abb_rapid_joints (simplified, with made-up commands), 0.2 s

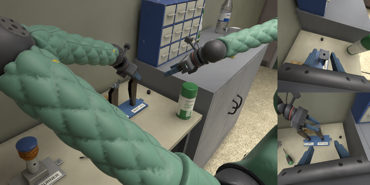R joints 133 49 -109 140 -111 58 75, 602 -73 250, 69 34 -64, 45 -89 0, 68. L joints -44 144 46 114 -34 26 -35, 737 26 182, 20 -67 -71, -95 -30 1, 46. Torso joints 485. Camera -11 545 674, 68 -50 -54, -56 -83 7
T_ROB_R: MoveAbsJ [132.6,49.5,-109.0,139.6,-110.7,58.0,75.2], v10, fine, tool0;
T_ROB_R: g_MoveTo 68.1;
T_ROB_L: MoveAbsJ [-44.3,143.9,46.2,113.6,-33.7,25.5,-35.4], v10, fine, tool0;
T_ROB_L: g_MoveTo 45.8;
Set_torso [485.1];

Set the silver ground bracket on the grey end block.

T_ROB_L: MoveAbsJ [-43.9,143.6,46.3,113.6,-33.6,26.0,-35.4], v30, fine, tool0;
